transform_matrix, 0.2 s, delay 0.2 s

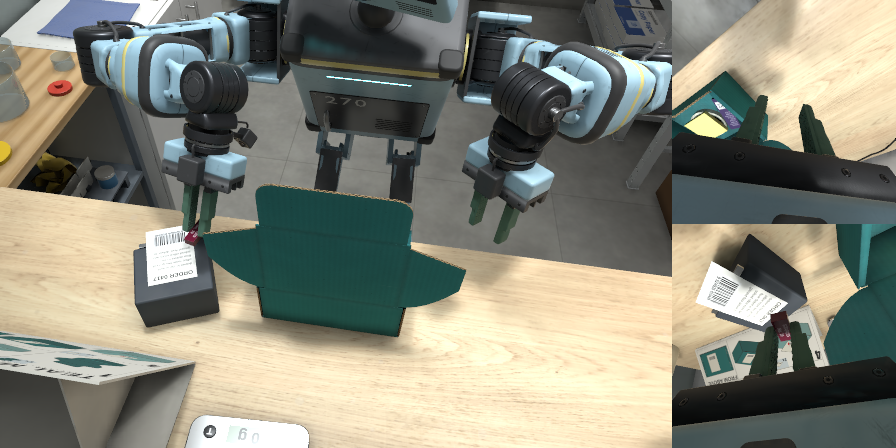R 600 -217 157, 49 -12 -87, 24 97 0, 16. L 544 219 180, 14 0 -99, 70 70 10, 39. Base. Camera 1080 55 765, -65 -8 -76, -15 99 3
right matrix: -0.841 0.237 0.487 0.600 0.206 0.972 -0.117 -0.217 -0.501 0.002 -0.866 0.157; gripper: 0.016
left matrix: -0.696 0.705 0.138 0.544 0.711 0.703 -0.003 0.219 -0.099 0.096 -0.990 0.180; gripper: 0.039
base: 0.000 0.000 0.000

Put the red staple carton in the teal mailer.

right matrix: -0.805 0.377 0.459 0.582 0.329 0.926 -0.185 -0.119 -0.494 0.002 -0.869 0.143; gripper: 0.012
left matrix: -0.696 0.705 0.138 0.544 0.711 0.703 -0.004 0.219 -0.100 0.095 -0.990 0.179
